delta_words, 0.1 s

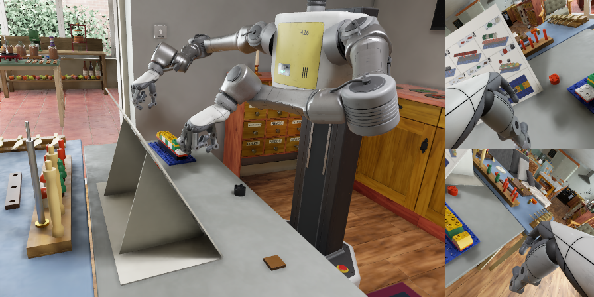R -293 300 1284, 0 100 0, -72 0 -69, 15, tips 16 29 122, 18 72 123, 7 47 80, -11 44 71. L -54 327 884, -5 99 10, 88 0 48, 27, tips 15 -21 122, 17 -81 124, 7 -47 80, -11 -44 71. Base. Camera 414, 2 33 94, 100 -5 0

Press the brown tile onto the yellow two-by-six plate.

R right 0 tipaway 0 close 1t500501500i500500500m500500500r500500500 L right 24 down 2 near 52 tipnear 1 cw 1t500500500i500500500m500500500r500500500 B500500500
